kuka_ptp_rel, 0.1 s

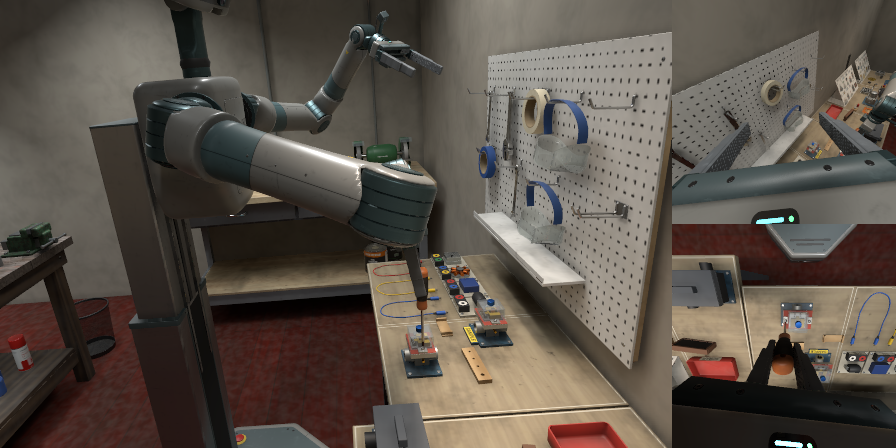R joints 75 36 -95 123 61 -86 98, 514 -139 234, 19 -3 -98, 15 99 -1, 32. L joints 65 63 -22 112 -84 73 0, 624 313 693, 63 -63 -46, -71 -71 0, 128. Torso joints 862. Base. Camera 364 -1041 700, -3 95 -32, 100 0 -9

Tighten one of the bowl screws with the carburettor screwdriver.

R: PTP_REL {A1 1.68, A2 1.07, A3 -2.03, A4 -0.22, A5 1.24, A6 3.92, A7 -11.71}
R: GRIP(23.3)
